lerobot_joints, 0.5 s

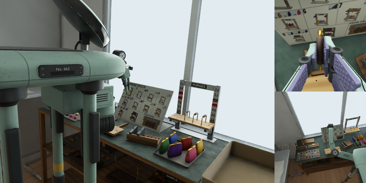R joints -83 99 61 82 85 99 -2, 698 366 1035, 34 0 -94, -1 -100 0, 10. Torso joints 597. Base. Camera -250 -719 1354, 68 70 -23, 73 -68 6
{"j1.pos": -82.9, "j2.pos": 98.8, "j3.pos": 61.4, "j4.pos": 81.9, "j5.pos": 85.1, "j6.pos": 99.3, "j7.pos": -1.9, "grip.pos": 8, "t1.pos": 596.8, "forward.pos": 0.0, "left.pos": 0.0, "turn_left.pos": 0.0}

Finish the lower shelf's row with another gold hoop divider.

{"j1.pos": -82.9, "j2.pos": 98.8, "j3.pos": 61.3, "j4.pos": 81.9, "j5.pos": 85.1, "j6.pos": 99.4, "j7.pos": -1.9, "grip.pos": 0, "t1.pos": 596.8, "forward.pos": -34.4, "left.pos": -65.8, "turn_left.pos": -2.9}
